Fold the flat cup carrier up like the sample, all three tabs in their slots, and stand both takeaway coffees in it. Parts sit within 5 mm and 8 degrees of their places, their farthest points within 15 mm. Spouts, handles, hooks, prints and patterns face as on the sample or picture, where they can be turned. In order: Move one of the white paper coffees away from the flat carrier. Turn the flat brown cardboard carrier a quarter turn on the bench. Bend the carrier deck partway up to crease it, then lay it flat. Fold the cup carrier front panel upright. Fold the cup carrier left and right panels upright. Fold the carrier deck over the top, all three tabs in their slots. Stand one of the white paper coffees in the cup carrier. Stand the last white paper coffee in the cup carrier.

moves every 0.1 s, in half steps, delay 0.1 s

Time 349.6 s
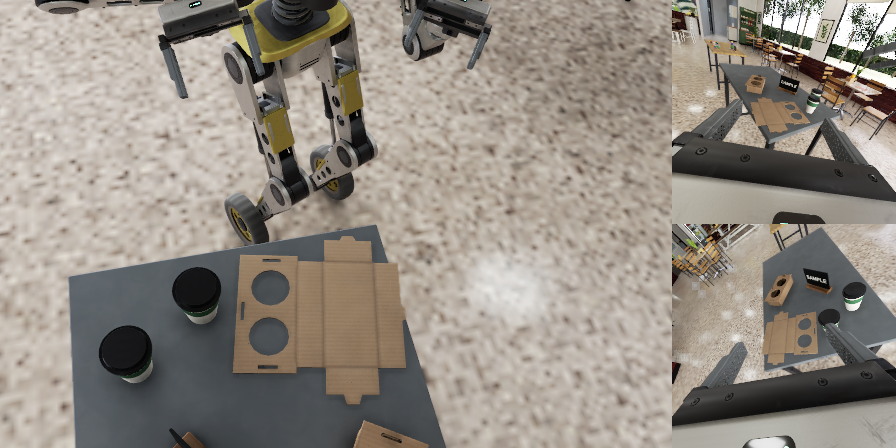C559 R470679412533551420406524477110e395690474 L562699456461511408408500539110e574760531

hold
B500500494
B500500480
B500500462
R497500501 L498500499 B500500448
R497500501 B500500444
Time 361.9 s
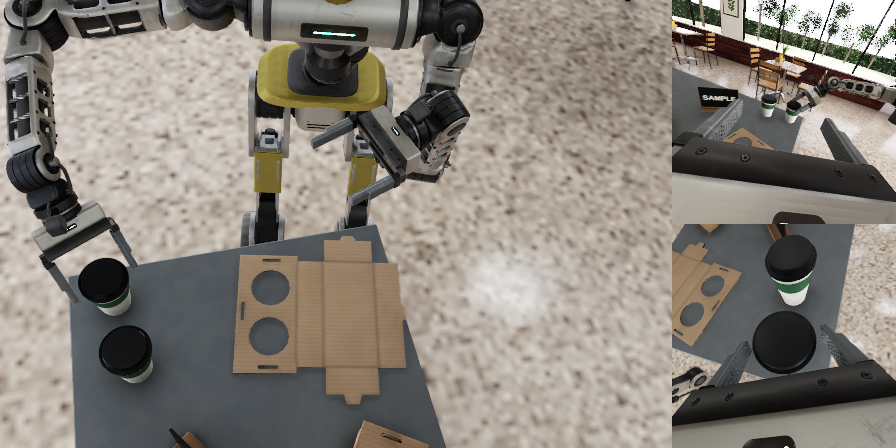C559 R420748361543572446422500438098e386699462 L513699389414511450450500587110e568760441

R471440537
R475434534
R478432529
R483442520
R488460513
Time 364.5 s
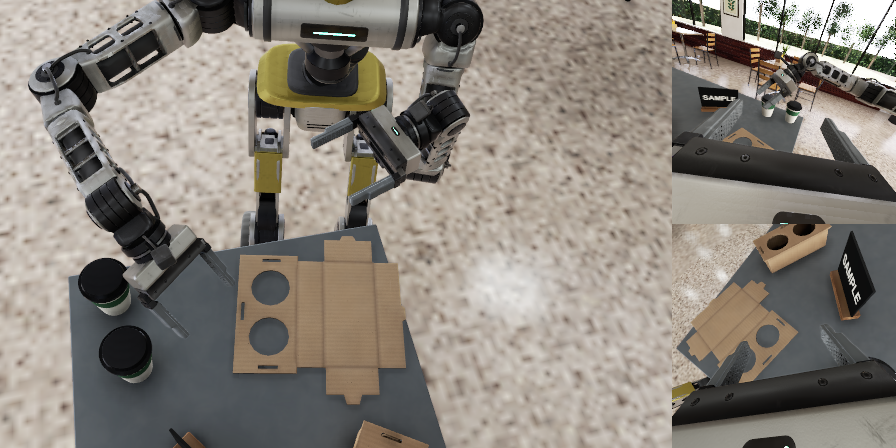C559 R469730343558571460442500418098e403705427 L513699389414511450450500587110e567760441

hold
hold
hold
R500500500
R500500500498500499460 L501502498
R498500499500498500460 L501508490503496499500
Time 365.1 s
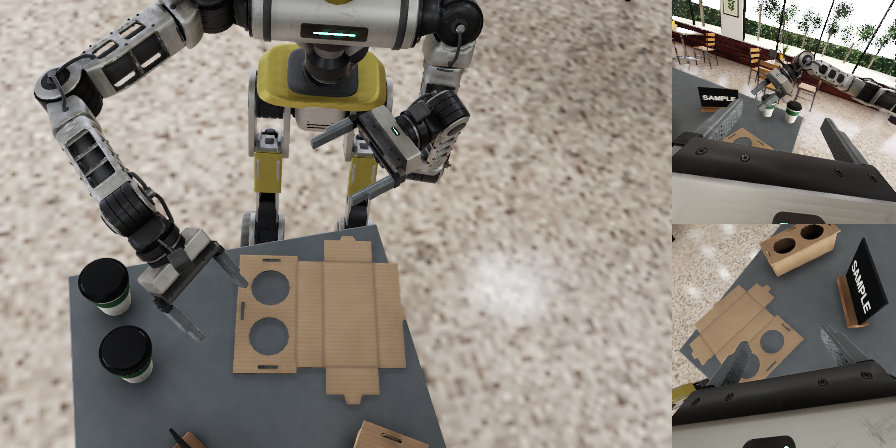C559 R473730342559571461444500417098e405705425 L513699389414511450450500587110e567760441

R494502500500496500460 L505518477508490496500
R491504501500494500500 L509532459511482493500
R486506504500490500500 L511542445513474492500
R484508503500488500476 L514550437518470491500
R484510503500488500500 L515552433520468490500
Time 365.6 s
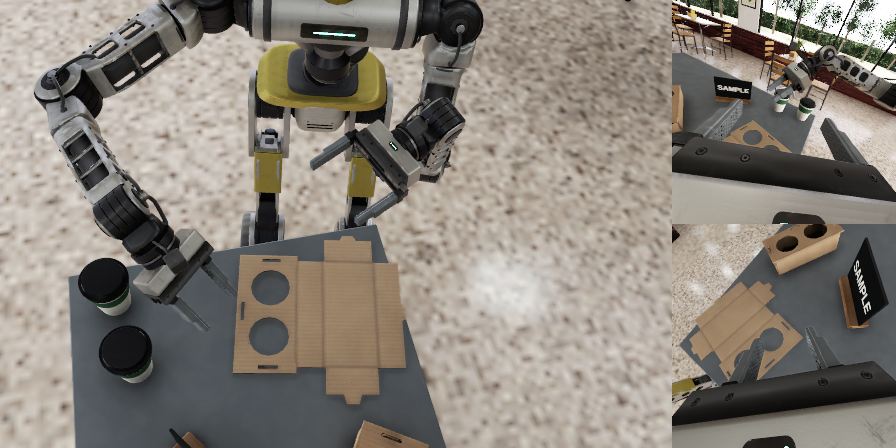C559 R471731342561571463448500415058e405705425 L514705381422519441439496579110e568760442

R484508503500486500500 L516554431519468487500e483496495
R484506503500486500500 L517554432518468489500
R484508503500486500500 L517552434518468489500
R484508503500488500500 L515552433518470489500e520486471
R484508503500488500500 L514552435518470489500e585468443
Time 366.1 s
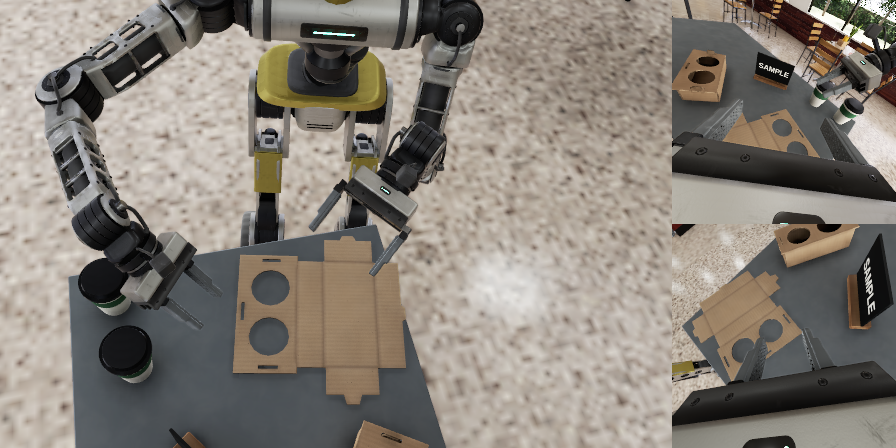C559 R467733343565570471459500409050e405706425 L519720362445538426418491557110e564759440

R484508503500488500500 L518554437518468489500e622442426
R484508503500486500500 L520554437520468490500e604426424
R484508505500486500500 L520554437520468490500e563424434
R484508503500486500500 L518554437520468490500e528432444
R484508503500488500500 L519554439518468489500e501442450
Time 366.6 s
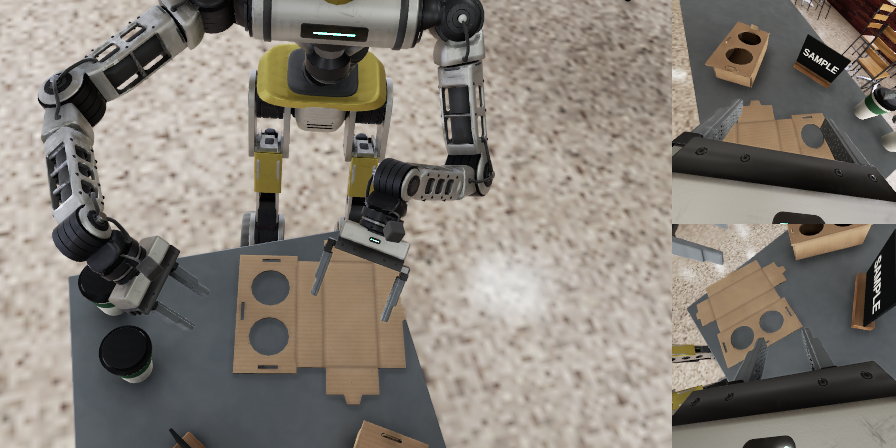C559 R462735344568570479471500404050e406707425 L523734345472556422404493529110e586744423

R484508503500488500500 L519552441518470489500e484454459
R482508505499488502500 L515552446518474491500e471462466
R482506503499486502500 L510554455513480494500e474474477
R482508503500486500500 L506556466508486496500e481486486
R484508503500488500500 L503558476e494490492
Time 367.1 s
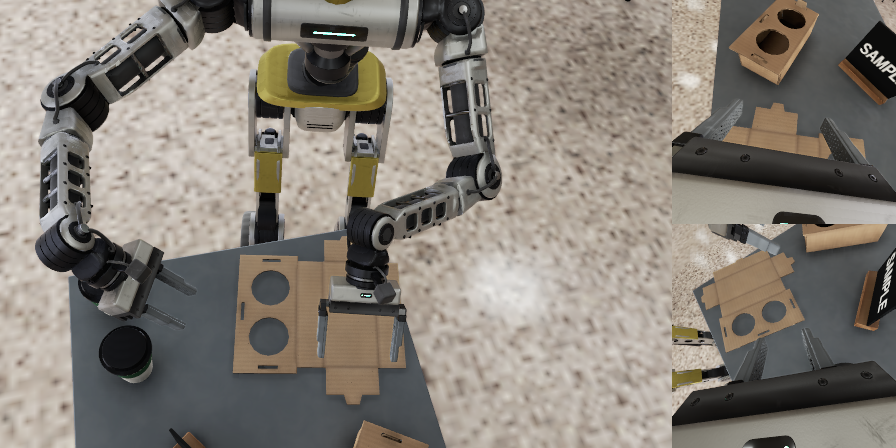C559 R457737345569571487483499402050e407707423 L528749329498569428400499502110e582732412

R486506504500490500500 L499554483e504486493
R491504503500492500500 L501540490500500500500e506488494
R493504502500494500500 L502526494e504492495
R496502501 L501514498
hold
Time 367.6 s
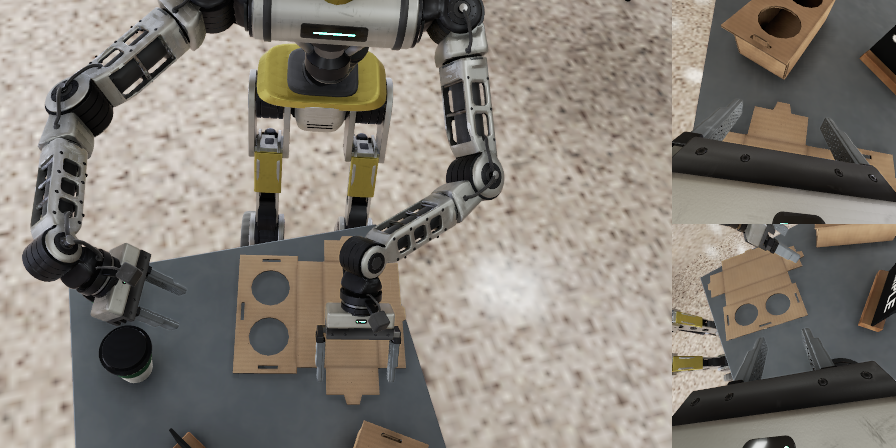C559 R454739346571570494492500400050e409707421 L528761325501571429400500499110e583729410

L500500500
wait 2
L500504500
L500510500e503496499
L500520500e503494497
L502524501e505496497
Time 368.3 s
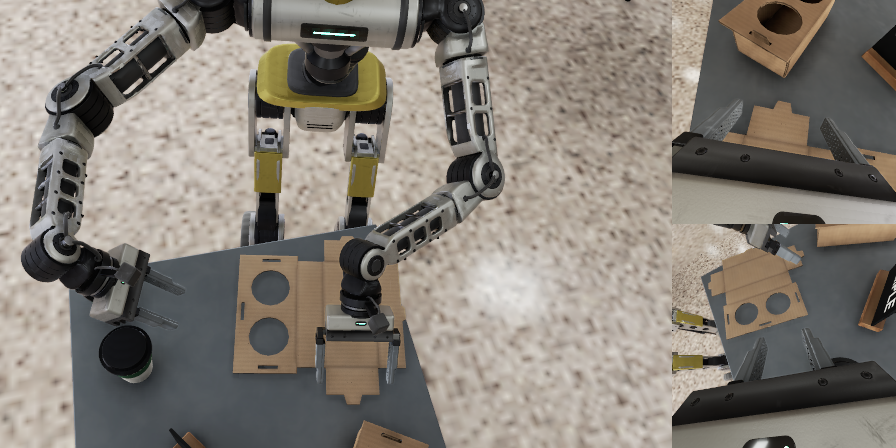C559 R454739346571571494492499400050e409707421 L528763325501571429400500499110e583729410

L499526502e503498499
L499524502e500498500
L500518500e501496498
L500514500e501494496
hold
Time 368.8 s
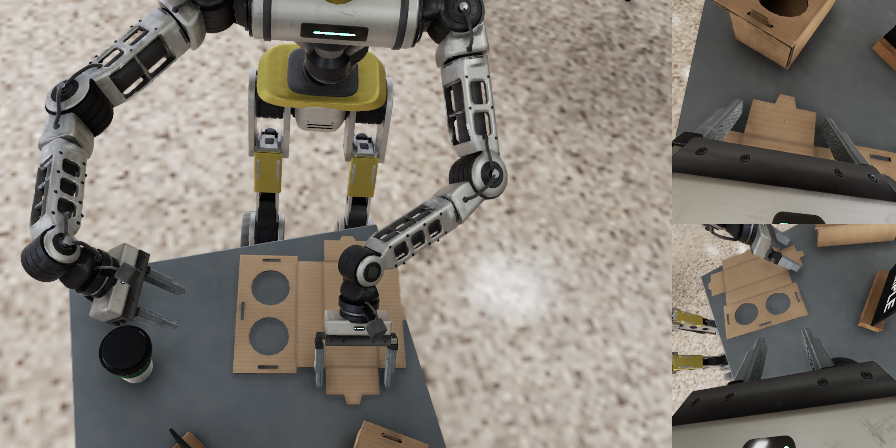C559 R454739346571571494492499400050e409707421 L529769325501570429400500499110e583728410

hold
hold
L500508500502500501480
hold
hold
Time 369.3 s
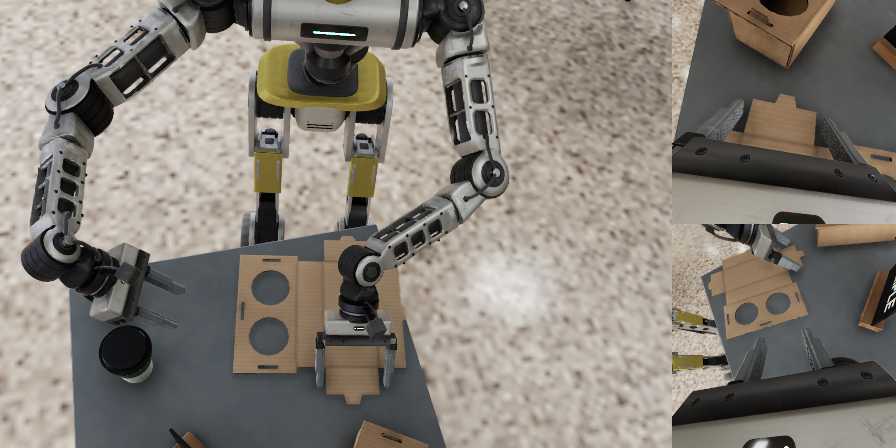C559 R454739346571571494492499400050e409707421 L529769325501570429400500499093e584727410

hold
L500508500502500501497
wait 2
L492502499502506501500
L482500498502514501500e504486495
L468498500500522500500e505478491
L459498504500530500500e501482490
L450498505500536500500
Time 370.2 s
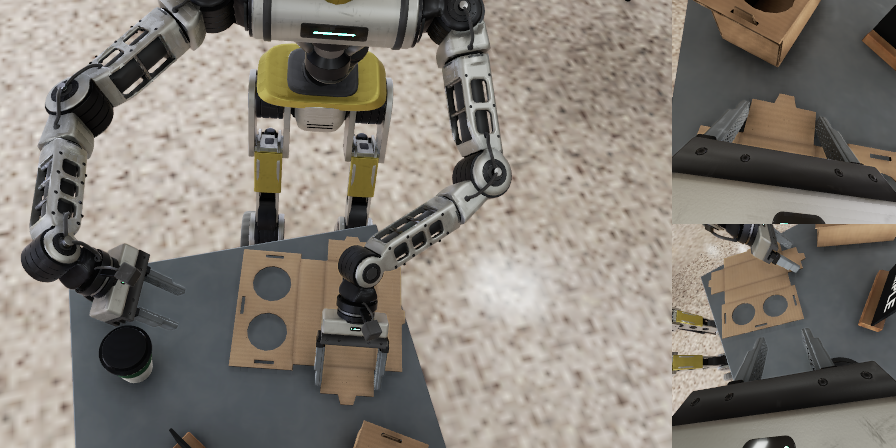C559 R454739346571571494492499400050e409707421 L525769325495571429400500508093e584725408

L448500506500538500500
L446498512500538500500
L447498515500538500500
L448500519500538500500
L447500523500538500500
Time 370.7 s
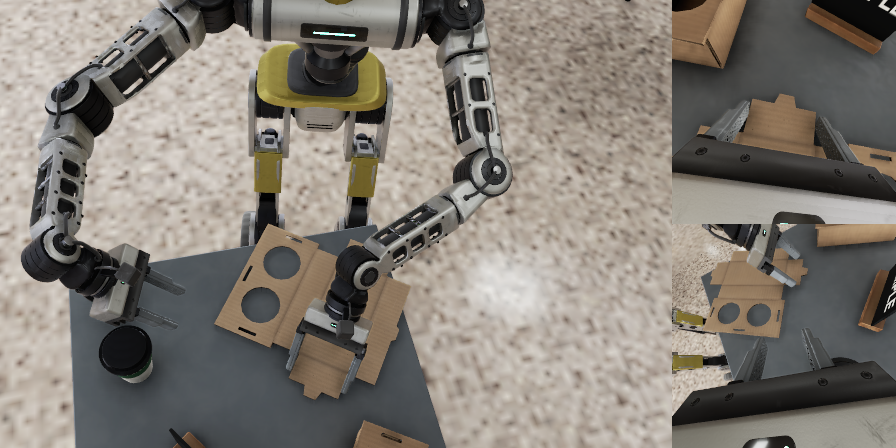C559 R454739346571571494492499400050e409707421 L511768327471571435409501541093e583723407

L448500525500538500500
L449500528500538500500
L450500532500538500500
L451500537500540500500
L454500538502540501500
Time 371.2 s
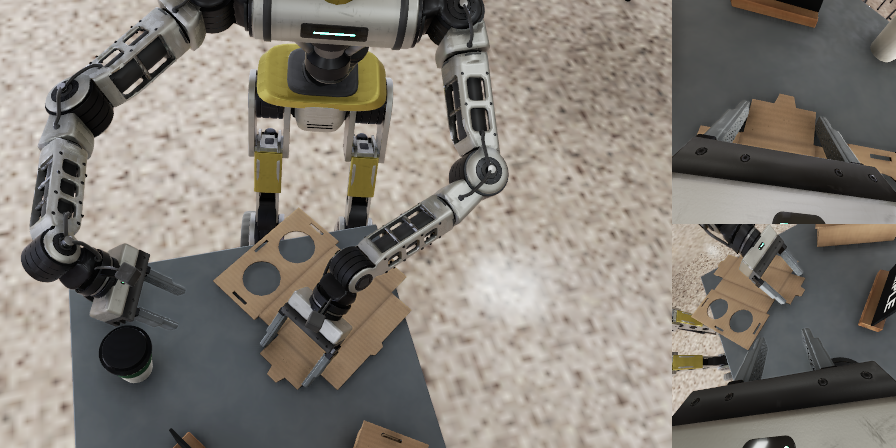C559 R454739346571571494492499400050e409707421 L497769334450571450429501571093e581721406

L456500540500538500500
L456500545500538500500
L458500547500538500500
L463500549500538500500
L465500552500538500500
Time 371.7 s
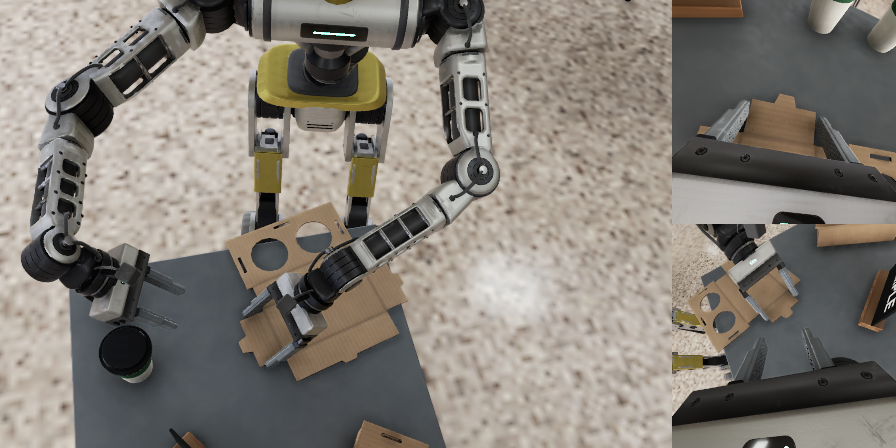C559 R454739346571571494492499400050e409707421 L485769346436571471459500591093e577721406

L466500554500538500500
L470500555500538500500
L474500555500538500500
L480500550500534500500
L483500539500526500500
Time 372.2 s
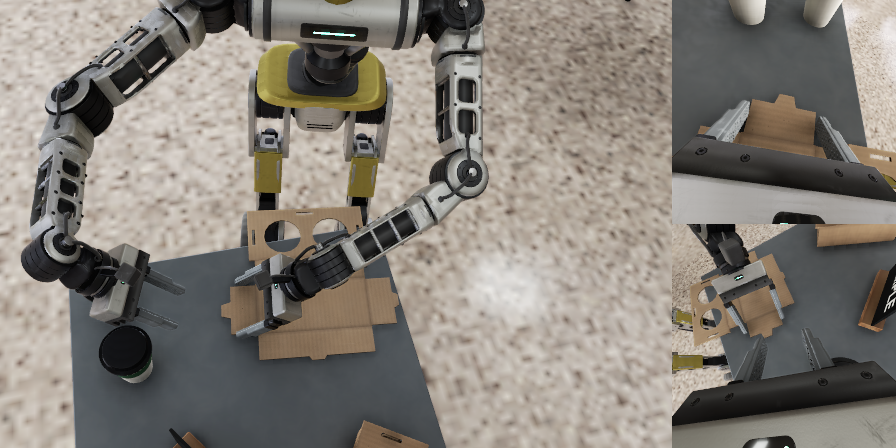C559 R454739346571571494492499400050e409707421 L476769360430571495494500600093e572723406

L490500526500516500500
L496500513500508500500
L499500504500502500517
hold
hold
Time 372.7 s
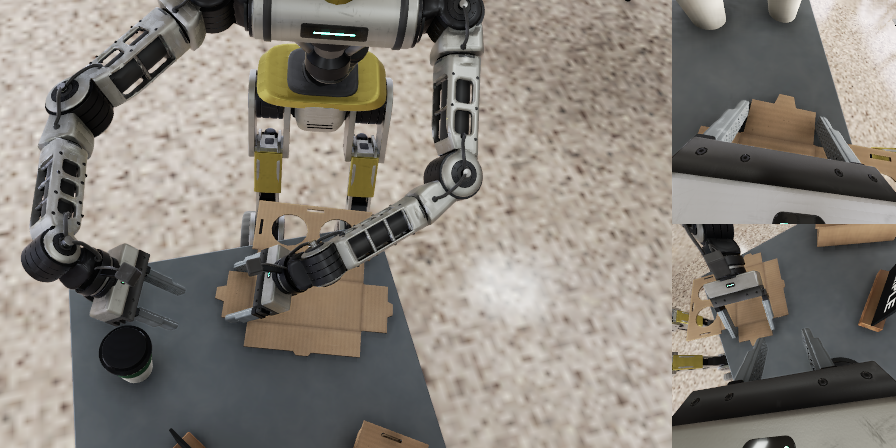C559 R454739346571571494492499400050e409707421 L473768367430571505508500600108e570724406

hold
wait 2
R511502499 L500490500
R526506498 L502480501
R545512496 L508468507
R559516494 L520460517
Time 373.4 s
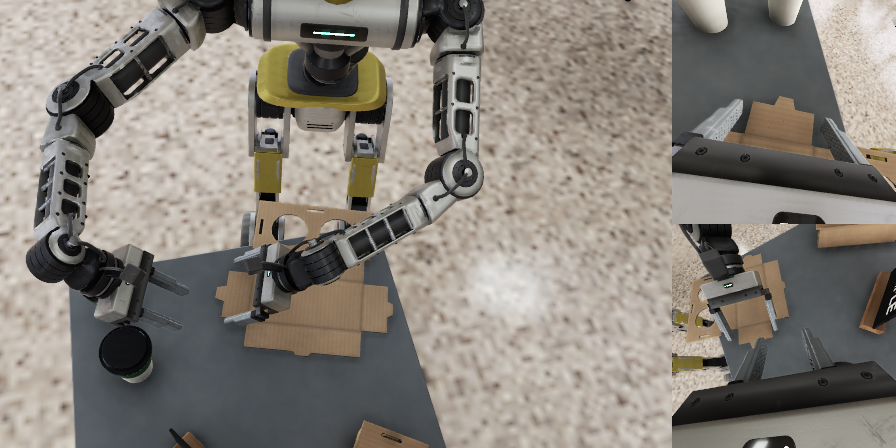C559 R457739346571570494492499400050e410708421 L473766367429571505507500600110e571723406

R569518495 L538464533501502498500
R575518495 L553474551501502498460
R577518495 L564482562501500498460
R575518495 L571486569501500498460
R573518494 L574490572501500498476
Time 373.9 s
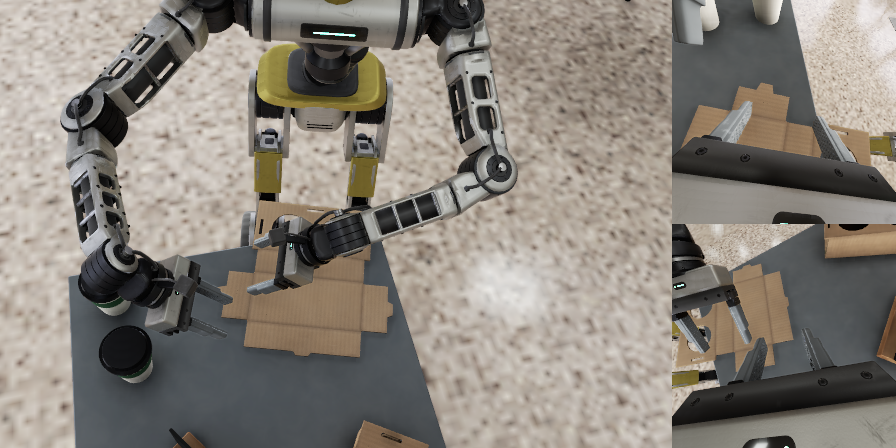C559 R475744344571571494492500400050e416711417 L485758377430572505507501600071e587720407

R574518492 L576490572
R574518492 L576490572501502498500
R573520494 L574490572501502496500
R573520494 L574490570
R569520495 L572490569501500498500
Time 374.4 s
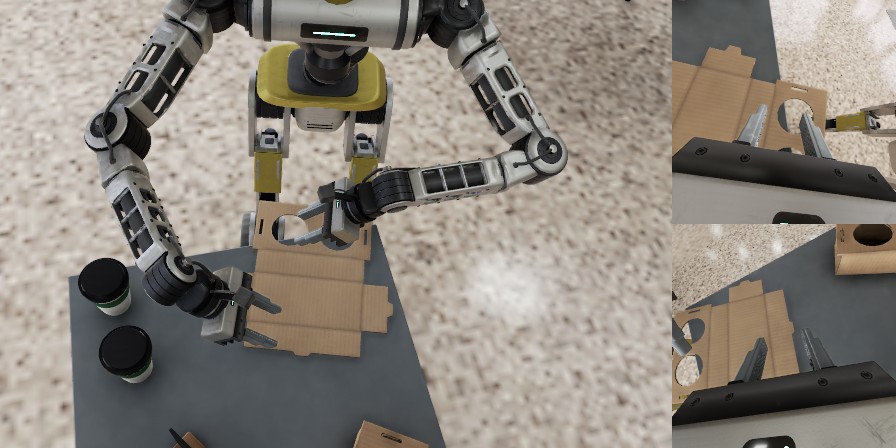C559 R496749343571571494492500400050e426714411 L505755396432573505508501600047e610718417

R556526495 L566498563501500498500
R539534498 L554510553
R520540498 L535526534
R507540498 L519540519
R501532498 L508538507e503506509
